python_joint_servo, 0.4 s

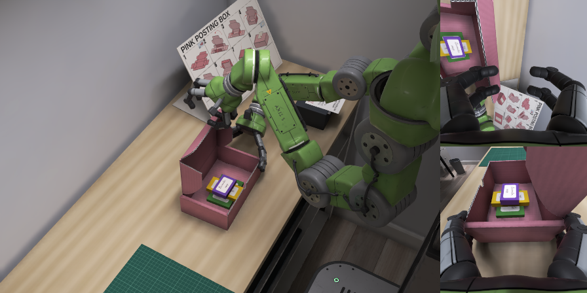R joints 4 13 36 16 93 -102 7, 518 -7 51, -6 88 -47, 100 7 0, 126, tips 19 -80 142, 18 81 141, -18 82 141, -18 -81 142. L joints -20 -5 50 89 31 -125 -119, 578 81 294, 58 4 -82, 81 5 58, 47, tips 18 32 131, 18 -31 130, -18 -32 130, -18 32 130. Torso joints 788. Base. Camera 13 943 1287, 34 -58 -74, -86 -51 0
right.servo_j([0.066, 0.232, 0.632, 0.280, 1.629, -1.788, 0.120])
right.gripper.move(0.126)
right.move_thumb(0.019, -0.080, 0.142)
right.move_index(0.018, 0.081, 0.141)
right.move_middle(-0.018, 0.082, 0.141)
right.move_ring(-0.018, -0.081, 0.142)
left.servo_j([-0.342, -0.087, 0.874, 1.553, 0.535, -2.190, -2.083])
left.gripper.move(0.047)
left.move_thumb(0.018, 0.032, 0.131)
left.move_index(0.018, -0.031, 0.130)
left.move_middle(-0.018, -0.032, 0.130)
left.move_ring(-0.018, 0.032, 0.130)
torso.move(0.788)
base.move(0.000, 0.000, 0.000)

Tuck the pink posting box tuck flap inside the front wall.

right.servo_j([0.066, 0.243, 0.616, 0.274, 1.630, -1.788, 0.110])
right.move_thumb(0.018, -0.064, 0.148)
right.move_index(0.018, 0.056, 0.149)
right.move_middle(-0.018, 0.031, 0.151)
right.move_ring(-0.018, -0.031, 0.151)
left.servo_j([-0.356, -0.148, 0.789, 1.637, 0.444, -2.055, -2.136])
left.move_thumb(0.018, 0.031, 0.131)
left.move_middle(-0.018, -0.031, 0.130)
